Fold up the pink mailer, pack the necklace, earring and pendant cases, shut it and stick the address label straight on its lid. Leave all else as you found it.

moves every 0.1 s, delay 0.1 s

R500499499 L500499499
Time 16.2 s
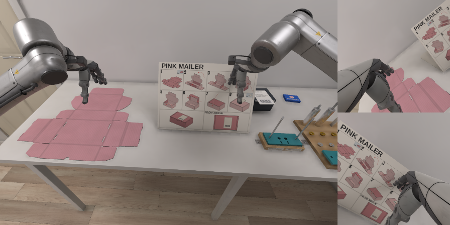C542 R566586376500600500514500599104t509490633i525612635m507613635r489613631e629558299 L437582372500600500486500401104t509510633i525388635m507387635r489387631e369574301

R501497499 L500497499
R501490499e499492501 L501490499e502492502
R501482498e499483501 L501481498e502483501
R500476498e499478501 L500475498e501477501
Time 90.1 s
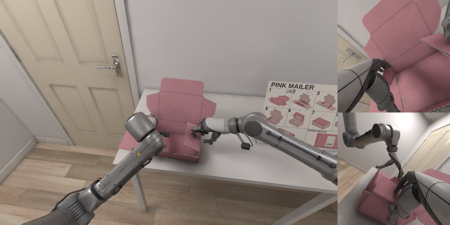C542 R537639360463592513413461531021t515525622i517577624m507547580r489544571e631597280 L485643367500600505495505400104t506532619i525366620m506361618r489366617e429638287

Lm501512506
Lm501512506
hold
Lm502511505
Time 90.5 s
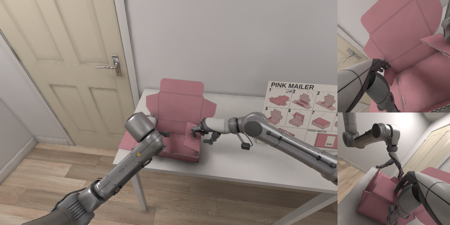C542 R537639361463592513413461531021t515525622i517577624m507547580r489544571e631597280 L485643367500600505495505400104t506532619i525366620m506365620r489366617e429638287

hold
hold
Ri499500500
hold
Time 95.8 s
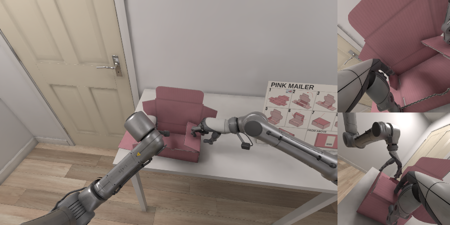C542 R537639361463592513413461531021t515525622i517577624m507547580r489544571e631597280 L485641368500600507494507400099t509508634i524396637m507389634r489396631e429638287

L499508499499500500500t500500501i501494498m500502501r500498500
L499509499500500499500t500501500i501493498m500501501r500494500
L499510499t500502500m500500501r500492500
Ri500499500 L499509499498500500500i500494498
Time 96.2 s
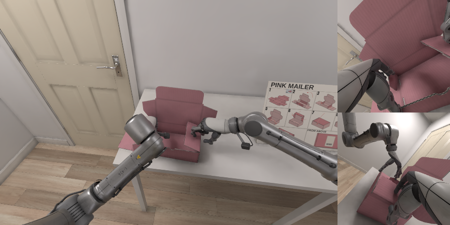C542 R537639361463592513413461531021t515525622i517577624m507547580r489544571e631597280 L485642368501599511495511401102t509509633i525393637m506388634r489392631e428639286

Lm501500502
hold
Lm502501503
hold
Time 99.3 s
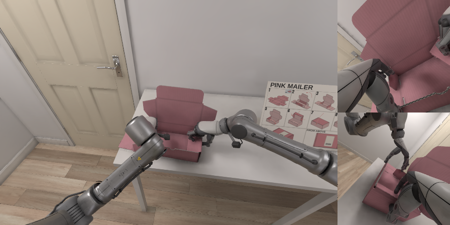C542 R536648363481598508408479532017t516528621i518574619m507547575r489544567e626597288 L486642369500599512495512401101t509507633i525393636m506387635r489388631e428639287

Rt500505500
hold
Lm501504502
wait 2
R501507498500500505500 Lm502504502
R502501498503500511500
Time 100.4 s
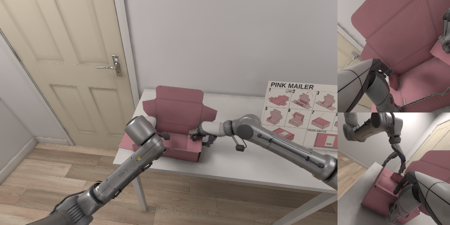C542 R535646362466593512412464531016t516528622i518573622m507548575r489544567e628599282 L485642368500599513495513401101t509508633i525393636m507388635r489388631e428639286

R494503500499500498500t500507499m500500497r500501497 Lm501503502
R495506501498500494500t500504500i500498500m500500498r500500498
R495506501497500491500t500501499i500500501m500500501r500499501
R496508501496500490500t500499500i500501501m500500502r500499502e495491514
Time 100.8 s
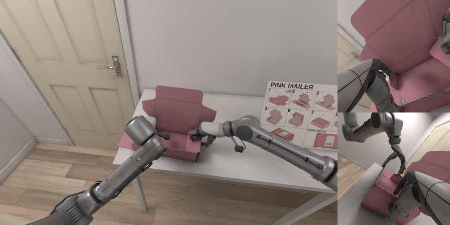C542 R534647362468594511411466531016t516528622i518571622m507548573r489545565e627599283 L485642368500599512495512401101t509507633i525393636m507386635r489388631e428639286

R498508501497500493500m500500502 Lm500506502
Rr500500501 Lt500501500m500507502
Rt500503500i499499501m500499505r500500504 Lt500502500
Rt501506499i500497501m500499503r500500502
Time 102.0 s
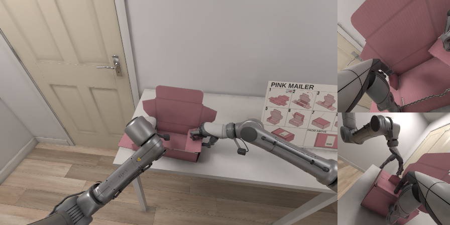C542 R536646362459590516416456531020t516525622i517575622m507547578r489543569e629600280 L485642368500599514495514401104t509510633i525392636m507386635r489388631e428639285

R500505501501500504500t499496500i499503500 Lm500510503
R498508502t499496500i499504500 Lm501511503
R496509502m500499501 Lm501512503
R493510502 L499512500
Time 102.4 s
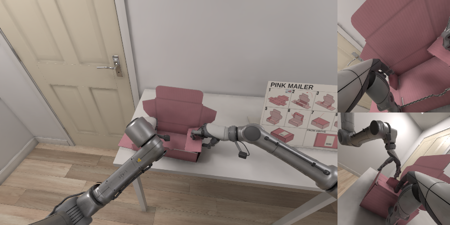C542 R536646363453587518419450530026t515521622i517579622m507548575r489543569e629604277 L486642369500599514495514401104t509510633i525392636m506385635r489388631e428640286

R491511502i500499500m500498505 Lm501513503
R489512502m500498507 Lt500498501
R488512502m500498508 Lm501514503
Rm500498509
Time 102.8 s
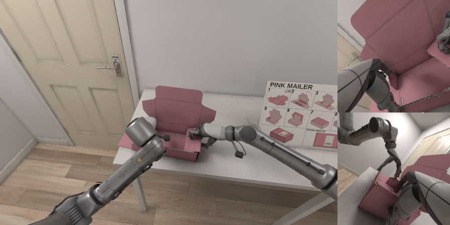C542 R533647364454587519419450530027t515520622i517579622m507546569r489543569e627605279 L486642369500599514495514401104t509510633i525392636m506386635r489388631e427640286

Lt500496501i500497499m500505501r500503500
Rm500500512 Lt500493502i500499500m500504501r500505500
Rt500503500m499500513 Lt500490502i500502500
Rm499500514 Lt500494501i501500500m500504502
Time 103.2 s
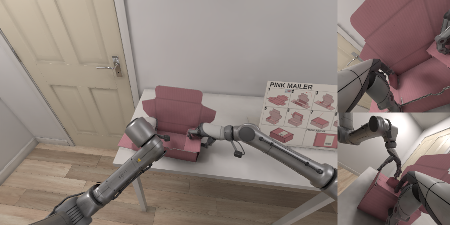C542 R533647364454587519419451530028t514518622i517579622m508545569r489543569e626605280 L485643369500599514495514401102t509507634i524392636m506384633r489391631e427640286

Rm499501515r500500499 Lt499497501m501506503r500501500
R493512500t501504500m500501516 Lt499500500i500498500m501506502r500501500
Rm500502517 Lt499501500
Rm500502517 Lt499502500i500499500r500501500
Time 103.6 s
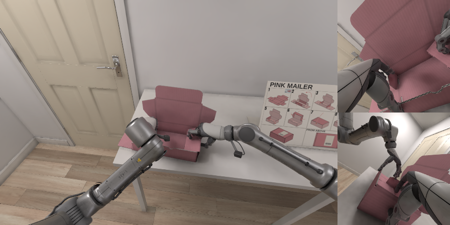C542 R533647364454587519419450530028t514518622i517579622m507545570r489543569e626605280 L485643369500599514495514401100t510504635i525392636m506383633r489393631e427640286

R493512500t501505500m499502517r500500501 Lt499500500
Rt501507500m499502514r500500501 Lt499496501i500501500m501507503
Rt501509500m499501509 Lt500495501
Rm500500507 Lt500496501
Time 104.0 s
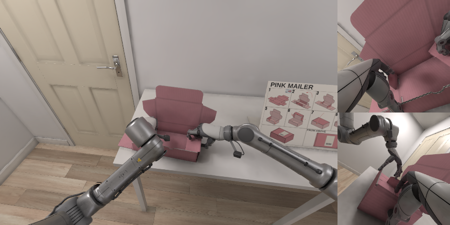C542 R532647364455587519418451530031t514516622i517579622m507549586r489544567e626605280 L485643369500599514495514401101t509505635i525393636m506384633r489394631e428640286

Rt502510500m500499506 Lt499498500
R496509500t501507500i500501502m500499501r500499505 Lt499500500i500498500m501506503
R501503499497500498500t501505500i500500502m500498496r500499504 Lt499500500
R506496497495500493500t500508499i500497500m500498495r500500502 Lt499501500i500498500
R504492497493500487500t500506499i500496499m500498494r501500500 Lt499499500
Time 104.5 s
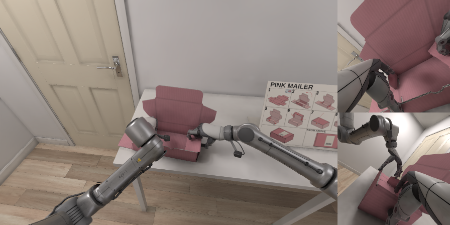C542 R533647363457588518417453531029t514519623i517580623m507549587r489544569e627603280 L485643369500599514495514401101t509505634i525392636m506384633r489394631e428640286

R499492499492500481500t500505499i500496499m500499496r500501498 Lt500497501i500501500m501506503
R496495500492500478500t500504499i501495499m500499496 L499510500494501499500t500494501i500502500m501506503
R496499501492500478500t500505499r500500499 Lt500495501
R496501502494500482500t500504500i500496500m500500496 Lt500493502i500499500m501507503
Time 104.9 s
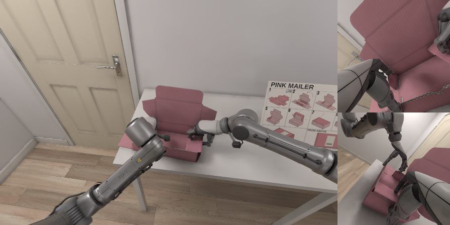C542 R535645362481598507408480535023t515523622i517576622m507547580r489544568e627593288 L485643368500599514495514401100t509506634i525396637m505385633r489394631e428640285

R496502502496500488500t500505499 L499511500t500486503i500501500m501509503
R496504501t500507499i500496501r500500499 Lt500485503
R495505501499500498500t501508498i501496500m500500499 Lt499487502
R495506501t501510498i501496500m500500499 Lt499492501i500498500m501509503
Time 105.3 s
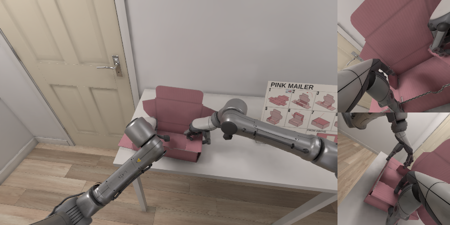C542 R534645362499600501407499536024t515521623i518574621m507547576r489544568e622589296 L486643368500599514494514401096t510503635i524399638m506384633r489394631e428640285

R495506501 Lt499495501i500496499m500508503
R495505500t501512498i500496501m500500499r500500499 Lt499498500i500496499m500507503
Rt501513498i500495500m500500498 Lt499499500i500496499
Rt501513498i501494499r500501498 Lt499499500m501506503
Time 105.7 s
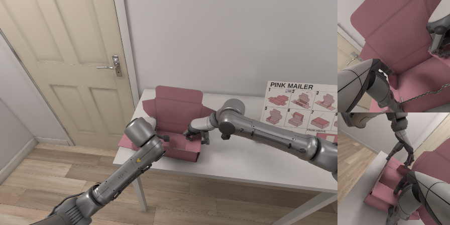C542 R533646362500600500407500536022t515522622i518572622m507547575r489544567e621589297 L485643368500599514494514401098t510504635i524396637m505384633r489394631e427640285

Rt501514498i501493498 Lt499501500i500497500
Rt501515498i501493498m500501498r500501498 Lt499501500
Rt501516497i501492498m500501498r500501498 Lt499501500i500499500
Rt501516497m500500497r500501497 Lt500497501i500501500
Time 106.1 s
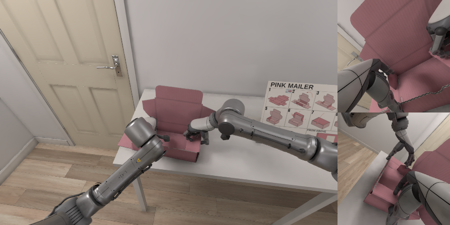C542 R533646362500600500407500536020t515523622i518570621m507547573r489545565e621589297 L485643368500599514494514401102t509506634i525392636m505383633r489394631e427640285

Rt501514497i501495499m500500497 Lt500495501i500501500m501507503
Rt501512498i501497499r500501498 Lt500491502i500503501m501508503
Rt500511498i500498500m500501498r500501498 Lt499493502
Rt501509498i500499500 Lt499495501i500501500
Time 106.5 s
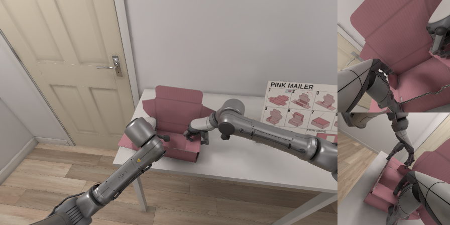C542 R533646362500600500407500536020t515523622i519569621m507548569r489546561e621589297 L485643368500599514495514401099t510504635i525394637m505383633r489394631e427640285

Rt501509498 Lt499498500i500499499m501507502r500499500
Rt501509499i500500501m500500499 L499510499t499504499i500494498m501505502r500495499
Rt501509499 Lt499508497i501488496m501502501r500492499
R497502501t501509499 L498510498t499509497r500492499
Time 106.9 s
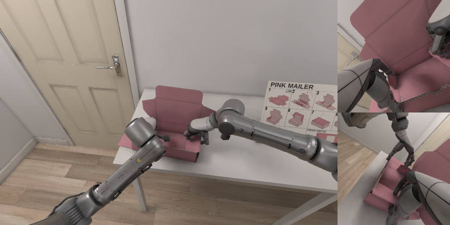C542 R533646362500600500407500536020t515522622i518569621m507549568r489547560e621589297 L486643368500599514494514401100t509505634i524396637m505382632r489391631e427640285

Lt499506498m502503503
Li500494498m502505504
Lm502507504
Lm503508504
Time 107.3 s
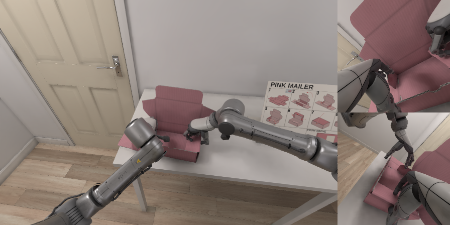C542 R533646362500600500407500536020t515522622i518569621m507548568r489547560e621589297 L485643368500599513495513401104t508513632i525390636m505380632r489385630e427640284

Lm503509504
L499510500m503510504
Rt501509499
Rt501509499 Lm502510504
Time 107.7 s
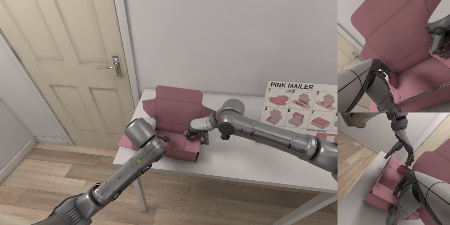C542 R533646362500600500407500536020t515522622i518569621m507548568r489547560e621589297 L485643368500599514495514401104t508513632i525388635m507381633r489384630e427640284

Rt501509499 Lm501511504
R497502501500500501500t501507499
R500498499503500508500t500503499 Lm501512503
R504493498506500518500t500500499i500501500
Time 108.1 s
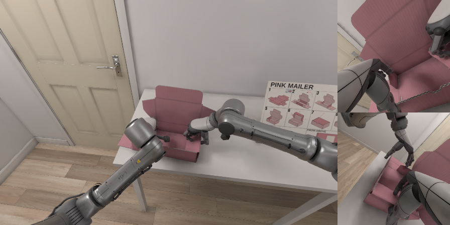C542 R533646362500600500407500536020t515522622i518569621m507548568r489547560e621590297 L485643368501599514495514401104t508513632i525388635m507382634r489384630e427640284

R506491498508500523500t500499500 Lm500512503
R505491498509501523500 Lm500512503
R502494499507501516500e510508481 Lm499513503
R500498500503500507500t500501500i499504501m500499505r500498504e504502493
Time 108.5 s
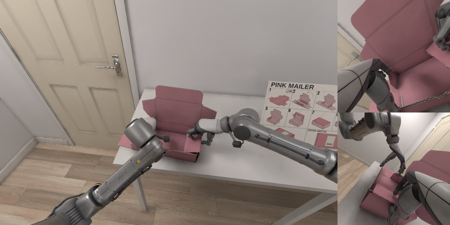C542 R534642361471595511411469535021t515522622i518570622m507548568r489547560e629595284 L486642368501599514494514401104t508513632i525388635m507383634r489384630e427640284

R498500501501500503500t500502500i499505501m500499506r500497507
R496500501500500502500t500503500i499505502m500500506r500497507 Lm500514504
R495500501m500500506r500499506 Lt500499500
R494500501t501504500m500499505 Lm500515504
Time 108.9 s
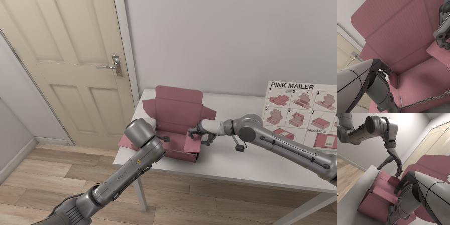C542 R533642362464592514414462534023t515522622i517575623m507548574r489544567e629596282 L486643368501599514494514401104t508513632i525387635m507383634r489384630e427640284

hold
Rt501506500 Lm500516503
Rt501507500
Rt501508500
Lm500517503
Rt502509499
R496501501t502510499
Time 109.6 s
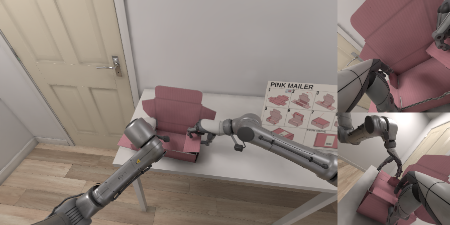C542 R533642362464592514414462534024t515521623i517576624m507547578r489544570e629596283 L485643368501599514494514401104t508512632i525387635m507383634r489384630e427640284

R497502501498500494500 Lm499517503
R498504500495501486500t502510499 Lm499518503
R498506500494501483500t501509499
R498506500494500484500
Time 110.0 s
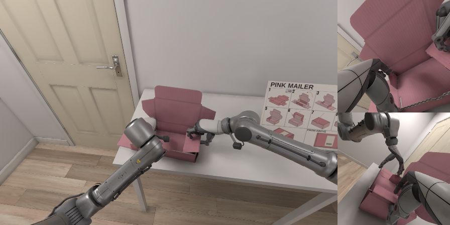C542 R533643362474596510411472536019t516526622i517576624m507547578r489544570e628594286 L485643368501599514494514401104t508513632i525387635m506384634r489384630e427640284

R498504500496500490500t501505500 L498510499m500518503
L498508500
Rt501503500 L499506501m500518503
R499501500500500499500t500502500 L499505501
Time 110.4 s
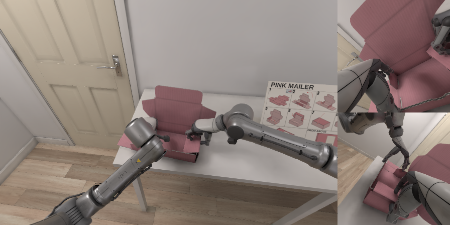C542 R534644361488599505408487537017t516528622i517576623m507547578r489544570e626591291 L486642368501599514494514401104t508513632i525387635m507385634r489384630e428640284

Rt500501500 L499506501
Ri500499500
Rt500500499 Lm499514502
L499507498t500498501m499513502
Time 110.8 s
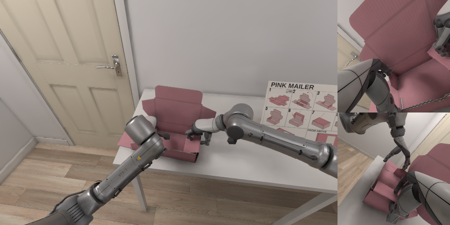C542 R534644361489599505408488537017t516528622i517576623m507547578r489544570e626591290 L486642369501599512494512401104t508513632i525387635m507388635r489384630e428639286

R497501500t500499500 Lm499512502
R495501501i500499499
R493501501t500499501 Lm500511502
R493501501
R494500501i500501501 Lm500510502
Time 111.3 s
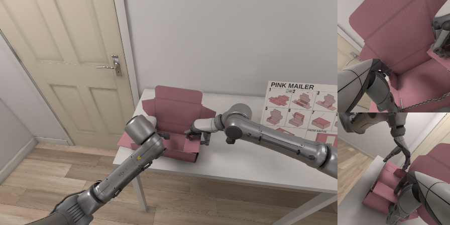C542 R533645361489599505408488537021t515524622i517575623m507547578r489544570e625591291 L486642368501599512494512401104t508513632i525387635m506388635r489384630e428639286

Rt501504500 Lt500498500m500509502
Rt501506499
Rt501507499 Lm500508502
Rt501508499
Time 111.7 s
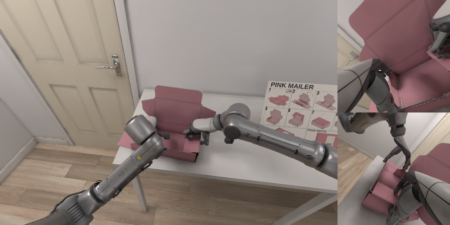C542 R532645362489599504408488537024t515521623i517576623m507547578r489544570e624592292 L486642368501599512494512401104t509512632i525387635m506387635r489384630e428639286

R497500500
Rt502509499 Lm501507502
L498507499
Rt502509499 Lm501506501
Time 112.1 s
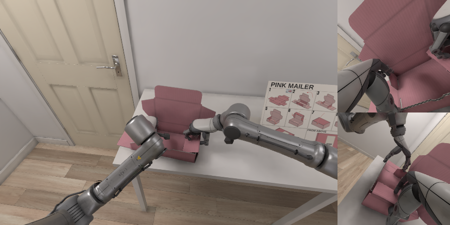C542 R532645362489599504408488537023t515522622i517576624m507547578r489544570e624592292 L486642368501599512494512401104t509512632i525387635m506387635r489384630e428639286

hold
Rt502509499 Lm500506501
Lt500501500m500505502
hold
